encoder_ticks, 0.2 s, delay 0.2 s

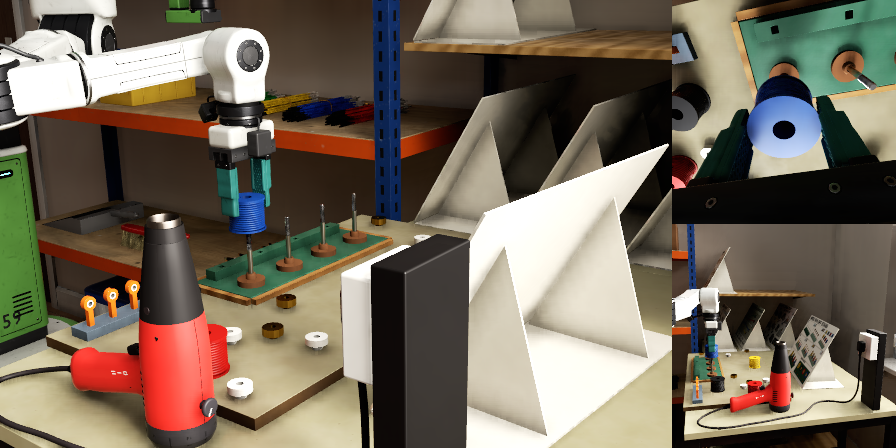R joints 61 85 -88 137 88 -95 77, 720 -8 157, 0 0 -100, 1 100 0, 58. Torso joints 364. Base. Camera 1597 -908 484, -59 76 -28, 79 61 -3
2738,3012,1048,3611,3049,964,2923,58,364,0,0,2048

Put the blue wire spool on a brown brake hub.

2742,2969,978,3604,2968,982,2915,48,364,0,0,2048
